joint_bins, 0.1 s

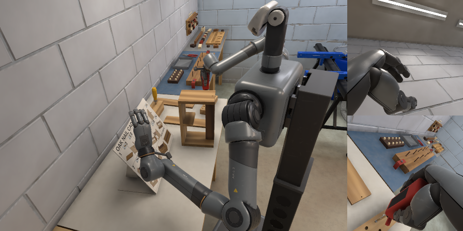R joints 54 92 -73 128 42 -80 112, 531 -374 208, 3 -5 -100, 64 -77 6, 35, tips 18 20 123, 26 72 124, 6 72 124, -14 66 121. L joints -27 41 0 121 15 48 25, 460 293 359, 85 -51 8, 12 3 -99, 41, tips 17 -18 123, 26 -76 125, 6 -76 124, -15 -77 121. Torso joints 759. Base. Camera -145 811 892, 52 -64 -57, -81 -58 -8

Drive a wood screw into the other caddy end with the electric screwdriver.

127 127 128 127 127 128 128 55 128 128 128 128 128 128 128 128 128 128 128 128 128 128 128 128 128 128 128 111 128 128 128 128 128 128 128 128 128 128 128 128 128 128 128 128
